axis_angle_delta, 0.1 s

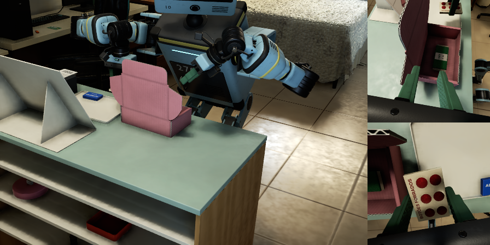R 498 -121 107, 0 -1 -100, 15 -99 1, 54. L 536 186 209, 10 -69 -72, -99 0 -14, 30. Base. Camera 1739 851 726, -78 -44 -44, -50 86 3

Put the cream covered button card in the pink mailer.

right position: 0.2 5.1 0.0; rotation: 0.00 0.00 -1.00 3.0; gripper: 4.3
left position: 0.0 0.0 0.0
base: 0.0 0.0 0.0
